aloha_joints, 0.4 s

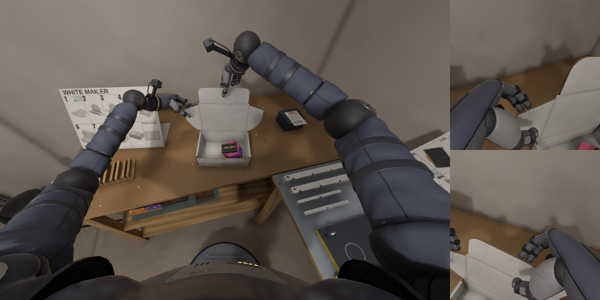R joints 84 13 -69 69 55 -73 58, 695 11 297, 0 26 -97, 100 0 0, 31, tips 15 24 124, 23 70 125, 6 70 125, -10 40 66, -21 39 60. L joints 49 34 -34 74 75 -55 28, 690 174 194, 0 -71 -71, -100 0 0, 31, tips 15 -24 125, 24 -70 125, 6 -70 125, -10 -40 66, -22 -39 59. Torso joints 746. Base. Head 1 52. Camera 125 1 630, 62 1 -79, 1 -100 0
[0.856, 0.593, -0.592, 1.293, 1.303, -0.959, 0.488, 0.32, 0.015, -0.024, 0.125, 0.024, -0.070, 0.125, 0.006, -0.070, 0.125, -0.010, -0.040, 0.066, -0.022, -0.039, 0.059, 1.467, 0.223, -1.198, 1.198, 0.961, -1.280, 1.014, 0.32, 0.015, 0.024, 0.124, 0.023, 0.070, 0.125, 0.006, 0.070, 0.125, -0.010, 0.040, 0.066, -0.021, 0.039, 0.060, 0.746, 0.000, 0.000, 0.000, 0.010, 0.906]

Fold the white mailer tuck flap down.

[0.855, 0.593, -0.592, 1.293, 1.303, -0.959, 0.488, 0.17, 0.015, -0.032, 0.125, 0.024, -0.064, 0.125, 0.006, -0.062, 0.125, -0.010, -0.040, 0.066, -0.021, -0.039, 0.059, 1.469, 0.222, -1.197, 1.195, 0.962, -1.281, 1.013, 0.20, 0.015, 0.029, 0.124, 0.023, 0.064, 0.125, 0.006, 0.062, 0.125, -0.010, 0.040, 0.066, -0.021, 0.039, 0.060, 0.746, 0.000, 0.000, 0.000, 0.010, 0.905]
